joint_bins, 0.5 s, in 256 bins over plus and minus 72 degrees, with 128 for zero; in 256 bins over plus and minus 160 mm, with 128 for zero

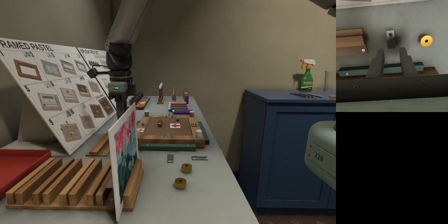R joints 16 54 -27 82 28 51 129, 551 -332 35, 0 0 -100, 0 -100 0, 26. Torso joints 513. Base. Camera 392 326 219, 2 -97 -23, -100 -2 0

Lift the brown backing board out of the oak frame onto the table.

135 111 139 147 113 121 74 67 128 128 128 128
